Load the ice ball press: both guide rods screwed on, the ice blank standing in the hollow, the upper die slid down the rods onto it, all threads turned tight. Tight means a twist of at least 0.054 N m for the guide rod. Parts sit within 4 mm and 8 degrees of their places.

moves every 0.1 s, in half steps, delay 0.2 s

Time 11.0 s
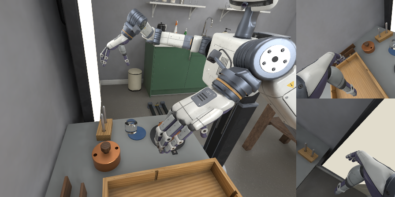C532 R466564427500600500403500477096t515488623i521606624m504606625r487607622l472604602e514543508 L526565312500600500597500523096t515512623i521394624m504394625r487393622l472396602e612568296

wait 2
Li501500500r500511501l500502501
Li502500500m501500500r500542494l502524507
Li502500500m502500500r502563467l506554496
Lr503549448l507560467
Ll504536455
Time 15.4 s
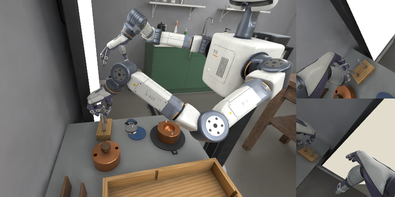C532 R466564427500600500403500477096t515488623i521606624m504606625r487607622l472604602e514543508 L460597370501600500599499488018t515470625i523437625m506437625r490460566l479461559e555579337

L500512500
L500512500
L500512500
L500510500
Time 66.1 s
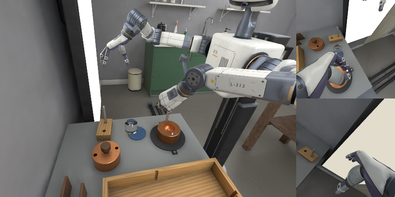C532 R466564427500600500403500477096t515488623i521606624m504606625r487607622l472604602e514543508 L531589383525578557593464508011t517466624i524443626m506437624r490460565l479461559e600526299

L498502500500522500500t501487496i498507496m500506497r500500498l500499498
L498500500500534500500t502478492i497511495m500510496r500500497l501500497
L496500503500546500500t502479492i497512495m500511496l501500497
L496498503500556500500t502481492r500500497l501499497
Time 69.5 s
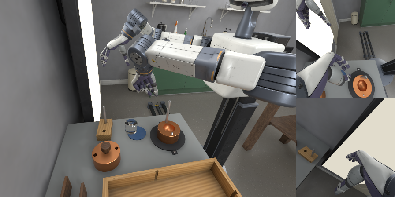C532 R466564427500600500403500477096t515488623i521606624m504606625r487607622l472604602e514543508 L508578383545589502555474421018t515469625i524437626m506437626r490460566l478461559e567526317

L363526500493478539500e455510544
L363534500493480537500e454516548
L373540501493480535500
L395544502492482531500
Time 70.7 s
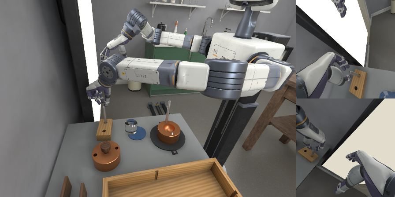C532 R466564427500600500403500477096t515488623i521606624m504606625r487607622l472604602e514543508 L458594383500600500580500440018t515469625i524437626m506437626r490460566l479461560e550535334

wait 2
L502504500
L502510500
L502512498
L500512498
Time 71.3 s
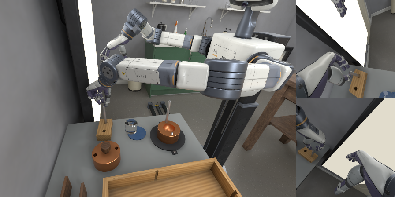C532 R466564427500600500403500477096t515488623i521606624m504606625r487607622l472604602e514543508 L458594384500600500580500440018t515469625i524437626m506437626r490460566l479461560e550536334

L500510500
L500512500
L500512500
L500512500e498500502
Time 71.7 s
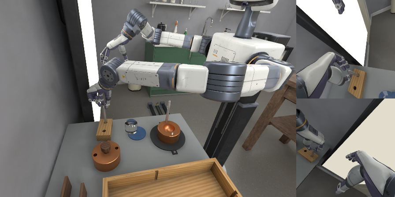C532 R466564427500600500403500477096t515488623i521606624m504606625r487607622l472604602e514543508 L458597383500600500580500440018t515469625i524437626m506437626r490460566l479461560e550537334

L500510500e500496502
L500510500
L500510500
L500512500
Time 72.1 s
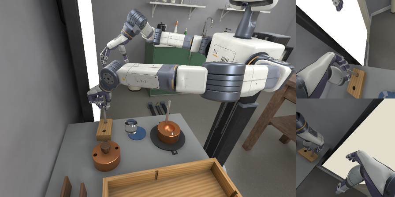C532 R466564427500600500403500477096t515488623i521606624m504606625r487607622l472604602e514543508 L458599383500600500580500440018t515469625i524437626m506437626r490460566l479461560e550537334

L500512500
L500512500
L500510500
L500510500
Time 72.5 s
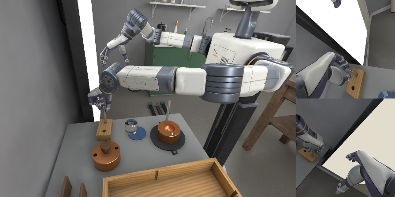C532 R466564427500600500403500477096t515488623i521606624m504606625r487607622l472604602e514543508 L458602383500600500580500440018t515469625i524437626m506437626r490460566l479461560e550539334

hold
hold
L500500500
hold
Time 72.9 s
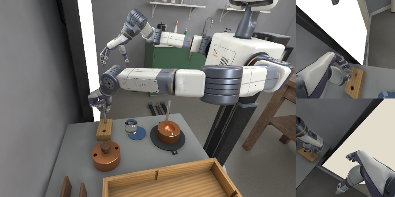C532 R466564427500600500403500477096t515488623i521606624m504606625r487607622l472604602e514543508 L458603383500600500580500440018t515469625i524437626m506437626r490460566l479461560e550539334

hold
Lt500494500i500506500m500506500
hold
Lt500494500i500507500m500506500
Lt500494500i500507500m500506500
Lt500499499m500506499
Lt501495498i499504498m500503498
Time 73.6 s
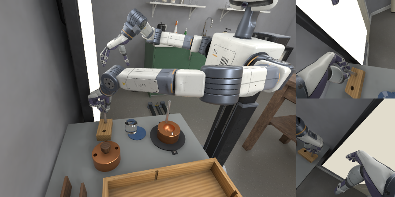C532 R466564427500600500403500477096t515488623i521606624m504606625r487607622l472604602e514543508 L458603383500600500580500440006t515464625i524443626m507443626r490460566l479461560e550539334

Lt502487495i498505497m499504497r500500498l500500498
Lt502480493i498506497m499506497r500500497
Lt502481493i498508497m499507496r500500497l500500497
Li498509496r500500497
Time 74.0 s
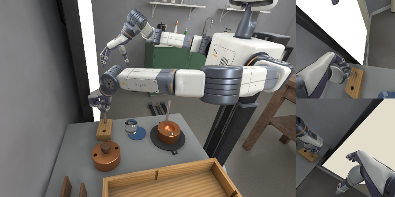C532 R466564427500600500403500477096t515488623i521606624m504606625r487607622l472604602e514543508 L458603383500600500580500440003t515463624i524445626m506445625r490460565l479461559e550539334

Lm500508496r500500497l501499498
Lt502484494r500500497l501499498
Lr500500497l500499498
Ll501502500
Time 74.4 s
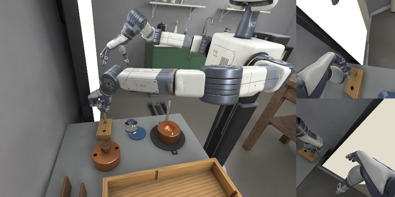C532 R466564427500600500403500477096t515488623i521606624m504606625r487607622l472604602e514543508 L458603383500600500580500440002t515462624i525445625m506445625r490460561l479460556e550539334

Lm499506497l501502500
hold
Ll501501501
Li497509497
Ll501501501
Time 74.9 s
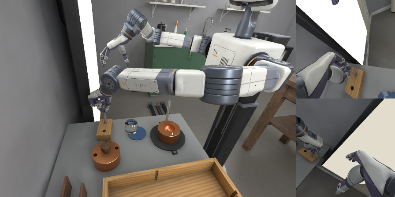C532 R466564427500600500403500477096t515488623i521606624m504606625r487607622l472604602e514543508 L458603383500600500580500440002t515461624i525445625m506445625r491460559l480461554e550539334

hold
hold
hold
hold
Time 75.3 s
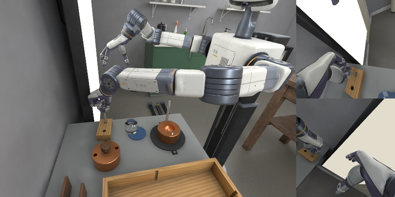C532 R466564427500600500403500477096t515488623i521606624m504606625r487607622l472604602e514543508 L458603383500600500580500440002t515461624i524445626m506445625r491460559l480463555e550539334

L500482500
L500460500
L500438502498498500500
L504426501498496500500
L510420499500492502500e515448492
L523424493502490502500e528442480
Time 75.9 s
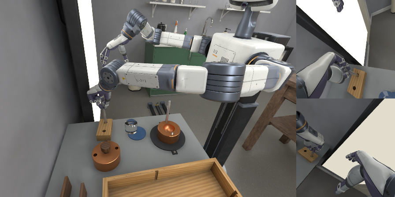C532 R466564427500600500403500477096t515488623i521606624m504606625r487607622l472604602e514543508 L458596383500600500580500440002t515461624i524445626m506445625r491460559l480463555e550536334

L554446485500488502500
L586472478500488502500
L607490474500488502500
L613496471502488502500e586460434
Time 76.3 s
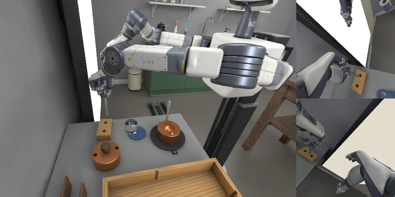C532 R466564427500600500403500477096t515488623i521606624m504606625r487607622l472604602e514543508 L464582382499600500584501446002t515461624i524445626m506445625r491460559l480463555e556525330

L613500473502488502500e589462442
L613500473500488500500
L612500475500488500500
L613500473500488500500
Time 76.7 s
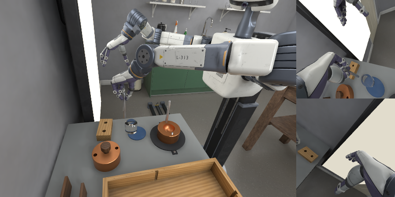C532 R466564427500600500403500477096t515488623i521606624m504606625r487607622l472604602e514543508 L486581376496600501588504453002t515461624i524445626m506445625r491460559l480463555e574517316

L613502473500488502500e596528445
L613500471500488502500e598540449
L611500471500488500500
L605498474500488500500
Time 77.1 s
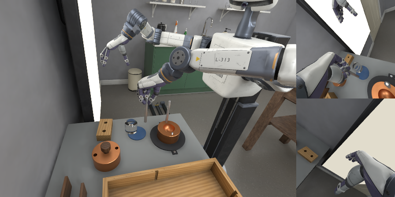C532 R466564427500600500403500477096t515488623i521606624m504606625r487607622l472604602e514543508 L509581371495600501592505461002t515461624i524445626m506445625r491460559l480463555e593517304

L590502478498490500500
L568508483498492500500
L541516489
L519520493e517528494
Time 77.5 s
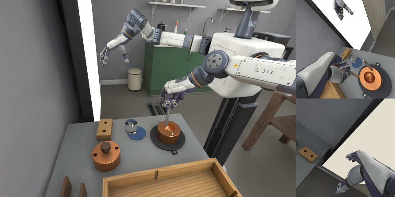C532 R466564427500600500403500477096t515488623i521606624m504606625r487607622l472604602e514543508 L530581366493600501595507469002t515461624i524445626m506445625r491460559l480463555e613527296

L506516497500500498500
hold
hold
hold
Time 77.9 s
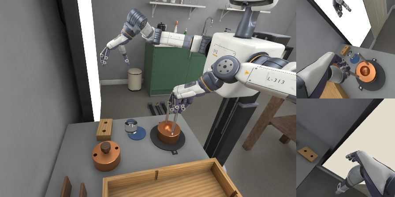C532 R466564427500600500403500477096t515488623i521606624m504606625r487607622l472604602e514543508 L536584364493600500595506471002t515461624i524445626m506445625r491460559l480463555e619533295

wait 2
L500504502
L501510504
L501514504
L501512504
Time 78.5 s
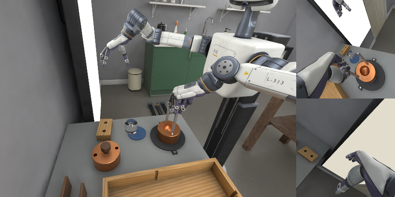C532 R466564427500600500403500477096t515488623i521606624m504606625r487607622l472604602e514543508 L536584364493600500595506471002t515461624i524445626m506445625r491460559l480463555e618533295

L500508502
hold
hold
hold
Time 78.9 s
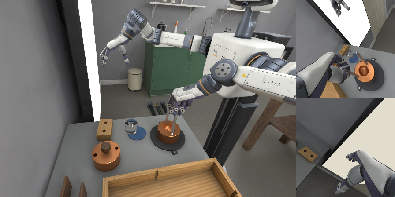C532 R466564427500600500403500477096t515488623i521606624m504606625r487607622l472604602e514543508 L536587365493600500595506471002t515461624i524445626m506445625r491460559l480463555e617533295

hold
L502500500
L504500501
hold
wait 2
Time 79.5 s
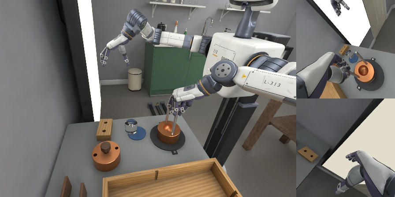C532 R466564427500600500403500477096t515488623i521606624m504606625r487607622l472604602e514543508 L537587365493600500595506471002t515461624i524445626m506445625r491460559l480463555e618533295

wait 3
L498500498
L498502498
L500504500
L500504500
L500506500
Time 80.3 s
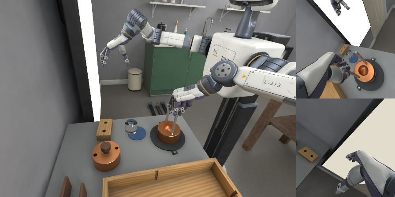C532 R466564427500600500403500477096t515488623i521606624m504606625r487607622l472604602e514543508 L537587365493600500595506471002t515461624i524445626m506445625r491460559l480463555e618534295

L500508500
L500508500
L500506500
hold
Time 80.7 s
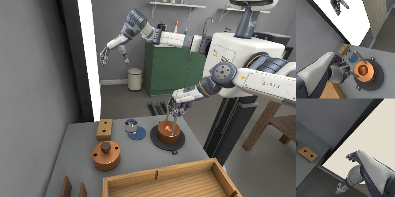C532 R466564427500600500403500477096t515488623i521606624m504606625r487607622l472604602e514543508 L537589365493600500595506471002t515461624i524445626m506445625r491460559l480463555e617534294

L500498502l500501500
L500498502m500505498
hold
hold
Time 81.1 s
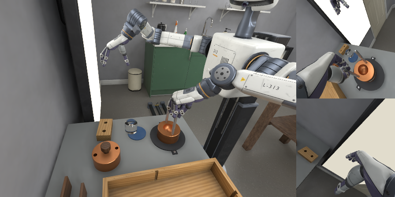C532 R466564427500600500403500477096t515488623i521606624m504606625r487607622l472604602e514543508 L536589364493600500596506471001t514461624i524445625m505444625r491460559l480463555e618534294

hold
hold
L500498502500514500500t501498500i500502499m501502499r499500507l500497504
L500500500500530500500t502491497i499505498m501505497r499499505l500497503
L500500500500550500500t503483494i498509497m500508496r500499501l500498500
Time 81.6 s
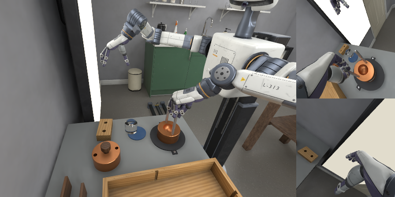C532 R466564427500600500403500477096t515488623i521606624m504606625r487607622l472604602e514543508 L537589364493600500596506471002t514461624i524445626m505444626r491460559l479463555e618534294

L502500500500566500500t503480492i497510496m499509495r500500497l501500497
L500498500500574500500r500500497l501500497
L500498500500578500500r500500497l501500498e478516499
L498498500500578500500r500499497l500500498e464522499
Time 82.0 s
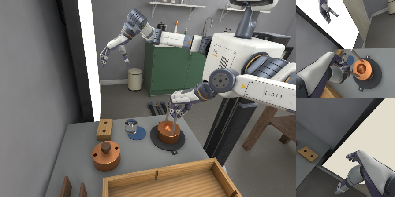C532 R466564427500600500403500477096t515488623i521606624m504606625r487607622l472604602e514543508 L536589364494600502582506442001t514461624i524446626m506444625r490460562l479461557e620536294

L498500498500590500500e444524501
L498498500500604500500i498511496r500499498l500499498
L498498500502616500500
L496498501502622500500e385490529
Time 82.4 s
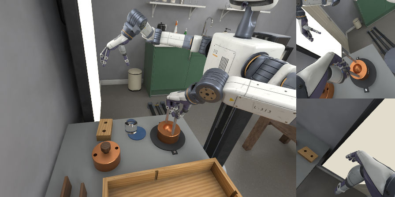C532 R466564427500600500403500477096t515488623i521606624m504606625r487607622l472604602e514543508 L536590363496600504538505408001t514461624i524445626m505444625r490459558l479461554e613540294

L496498503500622500500i497509496r499499499l500499499
L499498504498622500500
L499498504498622500500e389486557
L499498504500622500500r500499499l500499499e403478559
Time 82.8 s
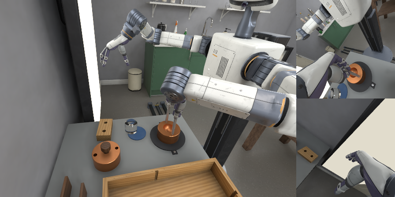C532 R466564427500600500403500477096t515488623i521606624m504606625r487607622l472604602e514543508 L535590363501600507457506410000t515461624i524446625m505445625r490458557l479460552e591540300

L499498504498608500500
L501498504498586500500e444476546
L500498502498554500500e466468533
L502498502498526500500
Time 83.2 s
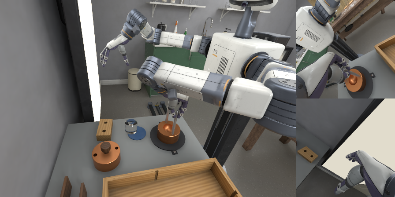C532 R465564427500600500403500477096t515488623i521606624m504606625r487607622l472604602e514543508 L535590364505600505405507470000t516461624i524445625m505446624r490457556l478458551e572537311

hold
L502498500
hold
Lt501482493
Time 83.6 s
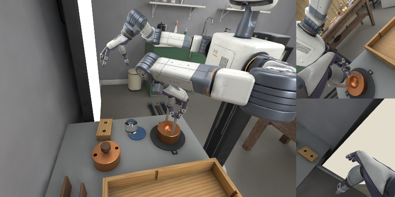C532 R465564427500600500403500477096t515488623i521606624m504606625r487607622l472604602e514543508 L535590364507600503400507495000t516461624i524445626m505446624r490457556l478458551e567534315

L502498500498496500500t500489496i498505498m500503498r500501502l500501501e500490502
L502498500498492502500t499501499i500497499m501495500r500502506l501501503e506482499
L502498500497484504500t499508501i501492500m501491501r500503507l501502505e512476496
L504498499495470507500t499510501i500493500m501491501r500501507
L504498499495446509500t499508501i499494500
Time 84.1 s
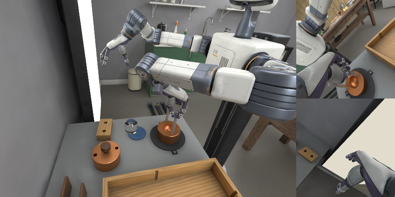C532 R465564427500600500403500477096t515488623i521606624m504606625r487607622l472604602e514543508 L535590364507600503401507493002t516461624i524443625m505444624r490459558l478459553e567532315

L504500497493424509500t499503500i499498500m500499500r500500502l500500502
L503498496493410509500r500500501
L502498498491400509500i500501500r500500501l500500502e573498456
L502498500489396508500
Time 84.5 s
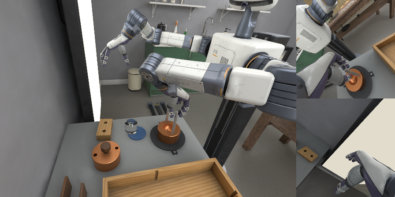C532 R466564427500600500403500477096t515488623i521606624m504606625r487607622l472604602e514543508 L535589364501600501409501460020t515470625i524436625m506436625r490460565l478461557e574531310

L502498502489392506500
L502500502488394502500l501500501e575494470
L500498502490396499500
L500498502490396499500
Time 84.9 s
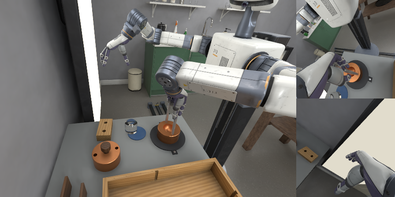C532 R466564427500600500403500477096t515488623i521606624m504606625r487607622l472604602e514543508 L535589364498600492459492409019t515470624i524437625m506437625r490460566l478461559e589531302

L500498502490394497500e553484489
L500500502491394493500
L498500502493394491500
L498500500493394491500e513472504
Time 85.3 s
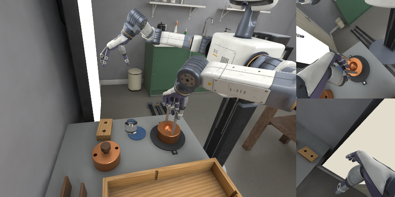C532 R466564427500600500403500477096t515488623i521606624m504606625r487607622l472604602e514543508 L536589364508599486531485406019t515470624i524437625m506437625r490460566l479461559e601529298

L496500499495394491500
L498500498497394490500
L498500498500394488500
L498500498502392488500
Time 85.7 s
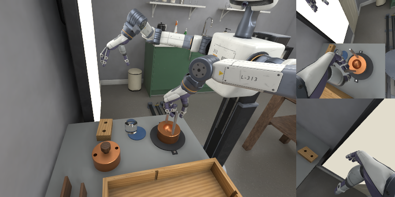C532 R466564427500600500403500477096t515488623i521606624m504606625r487607622l472604602e514543508 L536589364522597493585477453019t515470624i524437625m506437625r490460566l479461559e604523299

L497500496503394490500e471492510
L499500496505394491500
L501500496507394491500
L503500496509394493500e474476518
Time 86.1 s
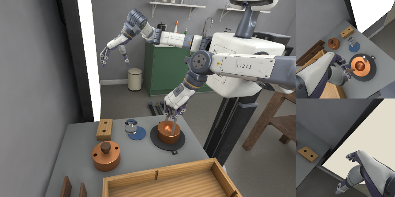C532 R466564427500600500403500477096t515488623i521606624m504606625r487607622l472604602e514543508 L536589364528595514593470523019t515470624i524437625m506437625r490460566l479461559e600520301

L504500497509398495500
L504500497512410496500
L504502497510428497500
L502502498506460499500
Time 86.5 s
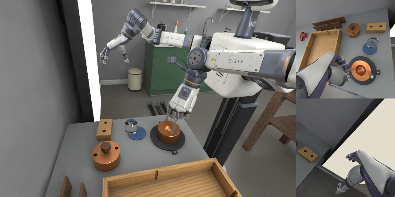C532 R466564427500600500403500477096t515488623i521606624m504606625r487607622l472604602e514543508 L536588364513592536552463577019t515470624i524437625m506437625r490460566l479461559e595517304

L500500500502486500500
hold
hold
Lt500499500i500501500m500501500
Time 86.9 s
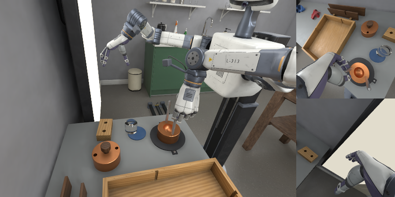C532 R466564427500600500403500477096t515488623i521606624m504606625r487607622l472604602e514543508 L536589364501590543524458588019t515470624i524437625m506437625r490460566l479461559e594517304

Lt500495500i500505500m500505500
L500500498500502500500
L500500500500506500500t500495500i500505500m501500500
L500500500500510500500t500495500i500505500
L498500502500522500500t500495500i500501500m500499500e508498497
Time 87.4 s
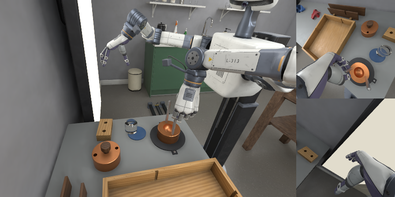C532 R466564427500600500403500477096t515488623i521606624m504606625r487607622l472604602e514543508 L536589364502590543525458588012t515466624i524440625m506439626r490460566l479461559e594517304

L498500500500536500500t501497499i499503499m500503499
L496500501500558500500t501490496i498507497m499507497r500500498l500500498
L496500503502578500500t502487495i498509497m499508497r500500497
L494500503502594500500t501486495m500508497r500500497l501500497e517518488
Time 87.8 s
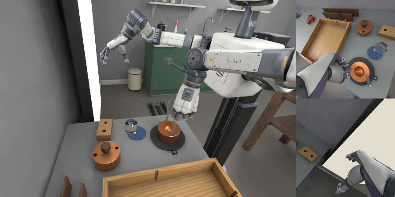C532 R466564427500600500403500477096t515488623i521606624m504606625r487607622l472604602e514543508 L536588364508591542538458583009t515464625i524441626m506438626r490460566l479461559e595517304

L495500505500604500500t501488495r500500497
L497500506500610500500r500500497l501500498
L497500508500612500500r500500497l500500498
L499500508502612500500t500486495m500508497r500500497l500500498e486512502
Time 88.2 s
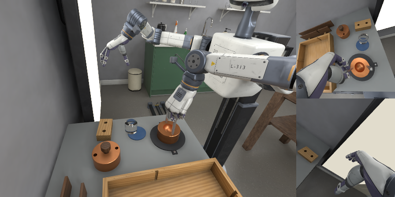C532 R466564427500600500403500477096t515488623i521606624m504606625r487607622l472604602e514543508 L536589364534590526583458537007t515463624i524443626m506439625r490460562l479461556e598522301

L501498508502612498500t500483494i499509496m500509496l500500498e480506505
L503498508500614498500t501482493i498509496r500499497l500499498e473506508
L503500508500612500500t500484494i498508497l500499498e469510508
L505498507502614500500t501482493i498509497m499510496e463510513
